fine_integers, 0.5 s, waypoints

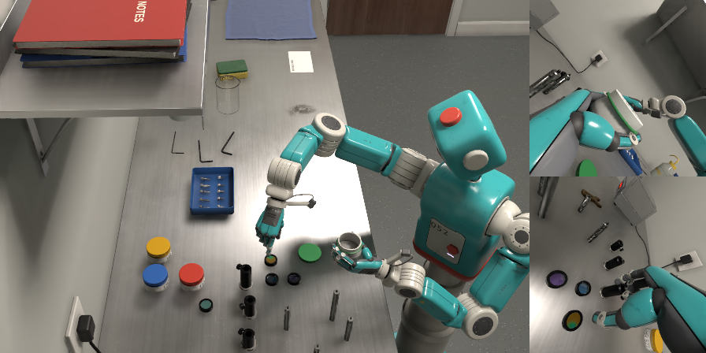R 426 -249 98, 0 0 -100, 94 33 0, 29, tips 10 4 83, 10 57 84, 4 28 49, -7 27 43, -14 26 39. L 342 -122 139, -16 -90 40, -99 17 0, 39, tips 11 -8 83, 14 -63 84, 3 -52 84, -9 -54 80, -19 -57 72. Camera 1072 306 1114, -54 -49 -69, -68 73 1
42635,-24948,9813,-18163,-25562,2,2870,1005,430,8279,1002,5735,8350,424,2845,4860,-669,2663,4330,-1448,2552,3882,34154,-12170,13930,8031,-9541,12270,3934,1062,-813,8269,1393,-6255,8374,272,-5217,8377,-858,-5422,8043,-1866,-5716,7202

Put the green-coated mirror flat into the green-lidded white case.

49655,-26873,8273,-21281,-23151,52,3123,1010,289,8161,1003,5972,8226,373,2844,4891,-667,2655,4427,-1436,2549,3864,34151,-12160,13936,8025,-9544,12268,2442,1212,-4106,7470,1311,-4577,8472,309,-3926,7986,-804,-5217,7970,-1861,-5731,7198
